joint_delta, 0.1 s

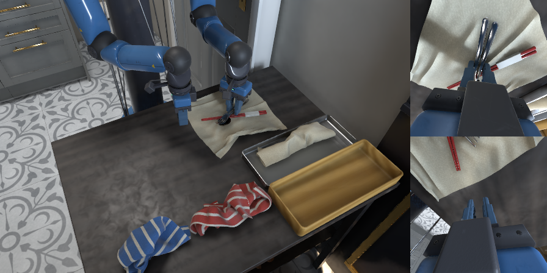R joints -28 9 100 0 -109 -47, 439 -28 58, 0 0 -100, 96 -27 0, 20. L joints -8 2 102 0 -104 127, 445 163 20, 0 0 -100, 87 48 0, 22. Torso joints 650. Base. Camera 1104 -284 790, -58 30 -76, 46 89 -1

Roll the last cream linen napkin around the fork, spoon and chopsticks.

L500500499500500500493 B500500500
